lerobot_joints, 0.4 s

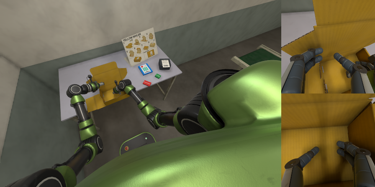R joints -16 12 86 31 -69 91, 621 -40 22, 44 -6 -90, 2 -100 7, 45, tips 0 -32 145, 12 30 147, -12 30 146. L joints 0 14 100 52 -84 63, 669 101 173, 70 -23 -67, -31 -95 0, 28, tips 0 23 146, 12 -21 146, -12 -22 147. Torso joints 612. Base. Camera 90 -29 821, 45 -21 -87, -42 -91 0
{"right_j1.pos": -15.6, "right_j2.pos": 12.4, "right_j3.pos": 85.8, "right_j4.pos": 31.4, "right_j5.pos": -68.6, "right_j6.pos": 90.6, "right_grip.pos": 35, "right_thumb_x.pos": 0.0, "right_thumb_y.pos": -31.8, "right_thumb_z.pos": 145.4, "right_index_x.pos": 11.5, "right_index_y.pos": 30.1, "right_index_z.pos": 146.7, "right_middle_x.pos": -11.5, "right_middle_y.pos": 29.9, "right_middle_z.pos": 146.3, "left_j1.pos": -0.1, "left_j2.pos": 13.8, "left_j3.pos": 100.2, "left_j4.pos": 52.3, "left_j5.pos": -84.2, "left_j6.pos": 63.0, "left_grip.pos": 22, "left_thumb_x.pos": 0.0, "left_thumb_y.pos": 23.3, "left_thumb_z.pos": 145.8, "left_index_x.pos": 11.5, "left_index_y.pos": -21.4, "left_index_z.pos": 146.5, "left_middle_x.pos": -11.5, "left_middle_y.pos": -21.8, "left_middle_z.pos": 146.6, "t1.pos": 611.7, "forward.pos": 0.0, "left.pos": 0.0, "turn_left.pos": 0.0}

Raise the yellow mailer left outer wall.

{"right_j1.pos": -15.8, "right_j2.pos": 12.6, "right_j3.pos": 83.7, "right_j4.pos": 31.4, "right_j5.pos": -67.6, "right_j6.pos": 89.8, "right_grip.pos": 46, "right_thumb_x.pos": 0.0, "right_thumb_y.pos": -43.4, "right_thumb_z.pos": 147.4, "right_index_x.pos": 11.5, "right_index_y.pos": 30.1, "right_index_z.pos": 146.5, "right_middle_x.pos": -11.5, "right_middle_y.pos": 32.9, "right_middle_z.pos": 147.3, "left_j1.pos": 8.8, "left_j2.pos": 4.0, "left_j3.pos": 115.2, "left_j4.pos": 51.5, "left_j5.pos": -100.3, "left_j6.pos": 71.4, "left_grip.pos": 16, "left_thumb_x.pos": 0.0, "left_thumb_y.pos": 20.3, "left_thumb_z.pos": 145.5, "left_index_x.pos": 11.5, "left_index_y.pos": -20.5, "left_index_z.pos": 146.5, "left_middle_x.pos": -11.5, "left_middle_y.pos": -20.2, "left_middle_z.pos": 146.5, "t1.pos": 610.7, "forward.pos": -0.1, "left.pos": 0.1, "turn_left.pos": 0.0}
